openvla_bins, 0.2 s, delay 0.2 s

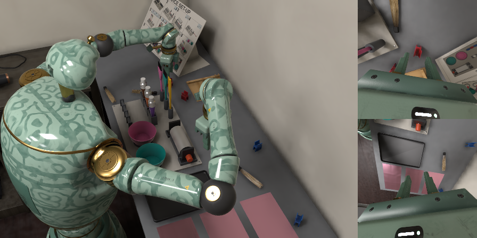R 103 74 1204, 0 71 70, 73 -48 49, 34. L -46 -214 1762, -1 72 70, 27 -67 69, 42. Base. Camera 1160, 0 -71 -70

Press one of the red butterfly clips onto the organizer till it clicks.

128 128 128 128 128 128 79 128 139 139 130 132 129 98 128 128 128
